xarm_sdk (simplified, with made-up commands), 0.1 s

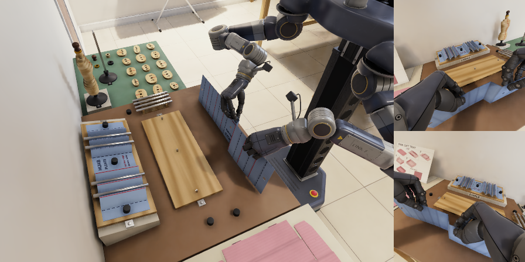R 425 9 138, 7 47 -88, 99 4 11, 0, tips 15 38 124, 21 50 125, 4 52 124, -12 51 121, -28 48 109. L 446 146 138, 6 -47 -88, -99 5 -10, 0, tips 15 -39 125, 21 -52 126, 4 -52 125, -12 -49 122, -28 -49 109. Base. Camera 812 565 790, -26 -62 -74, -92 39 -1
right.set_servo_cartesian([425.2, 8.5, 138.0, 173.0, -27.9, 95.9])
right.set_gripper_position(0)
right.move_thumb(15.2, 37.8, 124.4)
right.move_index(21.4, 50.1, 125.5)
right.move_middle(4.0, 52.4, 123.9)
right.move_ring(-12.0, 51.1, 120.9)
right.move_little(-28.0, 48.3, 109.1)
left.set_servo_cartesian([445.8, 145.8, 137.8, -173.4, -27.9, -96.2])
left.set_gripper_position(0)
left.move_thumb(15.3, -38.8, 124.6)
left.move_index(21.1, -51.9, 126.1)
left.move_middle(4.0, -51.6, 125.1)
left.move_ring(-12.5, -49.1, 121.9)
left.move_little(-27.8, -49.0, 109.5)
base.move(0.0, 0.0, 0.0)

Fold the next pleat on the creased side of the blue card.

right.set_servo_cartesian([425.3, 8.6, 137.8, 173.0, -27.9, 95.9])
right.set_gripper_position(2)
right.move_thumb(15.1, 46.0, 121.8)
right.move_index(20.3, 41.9, 122.2)
right.move_middle(3.9, 52.0, 123.6)
right.move_ring(-11.9, 50.6, 120.9)
right.move_little(-27.7, 47.4, 108.9)
left.set_servo_cartesian([445.9, 145.8, 137.9, -173.4, -27.9, -96.1])
left.move_thumb(16.1, -47.8, 121.8)
left.move_index(20.6, -45.7, 123.9)
left.move_middle(4.1, -50.7, 124.8)
left.move_ring(-12.4, -48.1, 121.2)
left.move_little(-27.7, -48.9, 109.5)
base.move(-0.1, -0.1, 0.0)
